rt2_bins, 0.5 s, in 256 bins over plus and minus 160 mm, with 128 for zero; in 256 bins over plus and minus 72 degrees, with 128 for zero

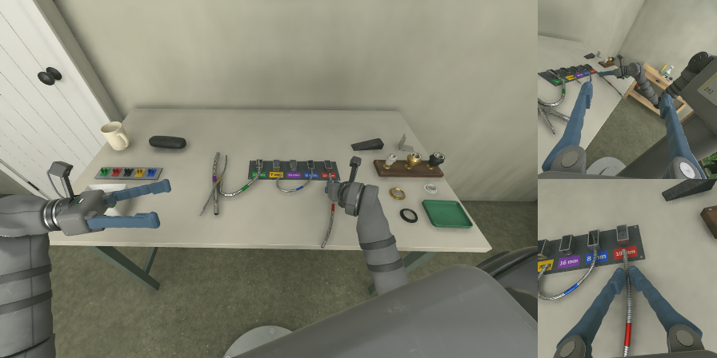R 488 -400 24, 70 -25 -67, -34 -94 0, 7. L 429 111 238, -10 -99 -7, -93 7 36, 124. Camera 94 -25 624, 62 -21 -75, -32 -95 0

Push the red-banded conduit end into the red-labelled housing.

0 136 124 128 128 128 128 254 128 128 128 128 128 128 0
